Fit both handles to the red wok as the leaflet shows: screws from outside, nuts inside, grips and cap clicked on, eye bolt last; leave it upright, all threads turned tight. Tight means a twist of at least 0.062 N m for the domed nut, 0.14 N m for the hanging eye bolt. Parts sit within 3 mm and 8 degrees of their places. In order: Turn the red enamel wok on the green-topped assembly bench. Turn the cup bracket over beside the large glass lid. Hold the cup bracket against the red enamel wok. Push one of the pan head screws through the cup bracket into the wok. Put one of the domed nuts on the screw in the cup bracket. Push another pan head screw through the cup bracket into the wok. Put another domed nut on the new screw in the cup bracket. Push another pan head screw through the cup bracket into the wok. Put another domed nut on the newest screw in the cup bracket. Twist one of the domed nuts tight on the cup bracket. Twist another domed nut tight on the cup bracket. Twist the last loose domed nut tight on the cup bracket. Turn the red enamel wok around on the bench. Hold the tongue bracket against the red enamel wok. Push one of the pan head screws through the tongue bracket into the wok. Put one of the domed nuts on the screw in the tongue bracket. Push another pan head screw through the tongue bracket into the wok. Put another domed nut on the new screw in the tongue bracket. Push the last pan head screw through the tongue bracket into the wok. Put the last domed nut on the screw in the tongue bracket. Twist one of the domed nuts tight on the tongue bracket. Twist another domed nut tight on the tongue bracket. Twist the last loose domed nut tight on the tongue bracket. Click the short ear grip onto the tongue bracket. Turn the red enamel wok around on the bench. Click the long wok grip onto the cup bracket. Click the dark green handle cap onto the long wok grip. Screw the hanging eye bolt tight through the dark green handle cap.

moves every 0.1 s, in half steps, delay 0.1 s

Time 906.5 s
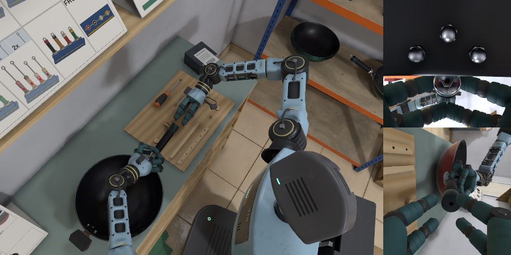C561 R509732387446536424490408463021t518482631i519519631m481519631r481481631e607682409 L487742356556537574420500560019t519518608i519482607m481496607r481504606e480699245

R530524553563448519500t500501500i500499500m500498500r500502500
R530524555563448517500
R530524553563446515500
R530524553563446513500
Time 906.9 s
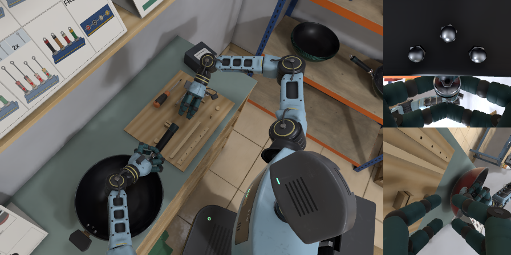C561 R514737395463557427514425435014t518484631i519515630m481515630r481485630e604683409 L487742356556537574420500560019t519518608i519482607m481496607r481504606e480699245

R530524551563446511500
R530524551561448509500
R530524551562448507500
R530524549562448505500
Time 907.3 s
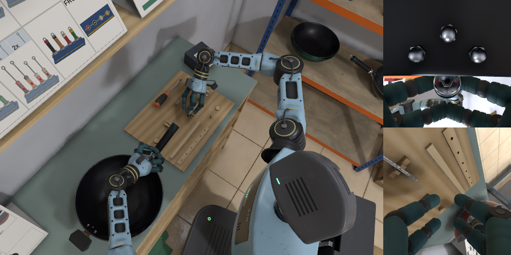C561 R519741404478577441540451422017t518483631i519517631m481516631r481483631e602684410 L487742356556537574420500560019t519518608i519482607m481496607r481504606e480699245

R528524548560448503500
R528524548560450499500
R528524546560452497500
R528524546561454495500
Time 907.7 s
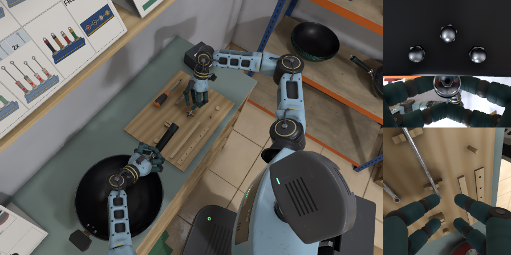C561 R523746412489591461560475424017t518483631i519517631m481516631r481483631e602683410 L487742356556537574420500560019t519518608i519482607m481496607r481504606e480699245

R528522544557456493500
R525518538549462494500
R520514528539470493500
R513508515526482496500
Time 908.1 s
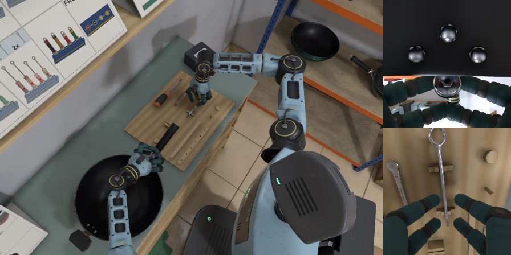C561 R528750421498600492578496437017t518483631i519517631m481517631r481483631e603682410 L487742356556537574420500560019t519518608i519482607m481496607r481504606e480699245

R507504507
hold
hold
hold
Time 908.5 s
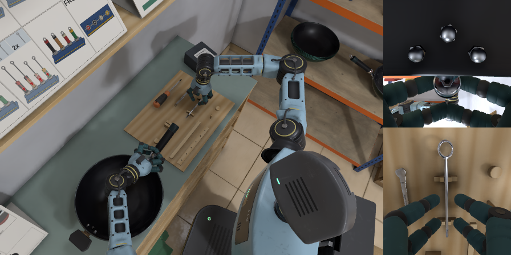C561 R530751423500600500581500442017t518483631i519517631m481516631r481483631e604682410 L487742356556537574420500560019t519518608i519482607m481496607r481504606e480699245

R500508496
R500520496
R500536498
R500546498500498500500
R498546498
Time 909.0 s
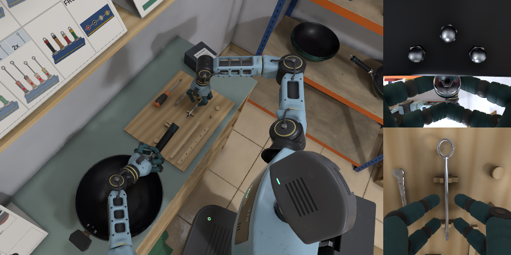C561 R530754423500600500581500442017t518483631i519517631m481516631r481483631e603683410 L487742356556537574420500560019t519518608i519482607m481496607r481504606e480699245

R498542496
R500530496500500500500
R502520498
hold
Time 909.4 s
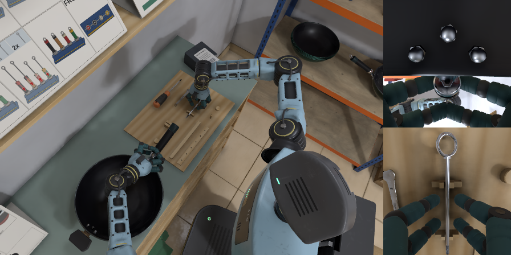C561 R529761423500600500582500442017t518483631i519517631m481516631r481483631e602685410 L487742356556537574420500560019t519518608i519482607m481496607r481504606e480699245

hold
hold
R500498496
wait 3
Rt500505500i500495500m500495500r500505500
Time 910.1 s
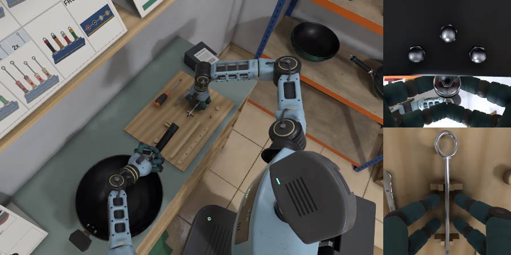C561 R529763423500600500582500442017t518483631i519517631m481517631r481483631e601685410 L487742356556537574420500560019t519518608i519482607m481496607r481504606e480699245

hold
Rt500505500i500495500m500495500
Rt500505500i500495500m500495500r500505500
Rt500505500i500495500m500495500r500505500
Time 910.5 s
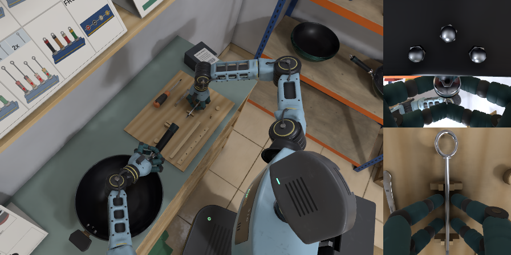C561 R529763423500600500582500442008t518489631i519512631m481512631r481488631e601685410 L487742356556537574420500560019t519518608i519482607m481496607r481504606e480699245

Rt500505500i500495500m500495500r500505500
Rt500501500i500497500m500499500r500505500
Rt500504498i500495498m500495498r500504498
Rt500507496i500490495m500490495r500509495
Rt500510495i500486493m500486493r500513493
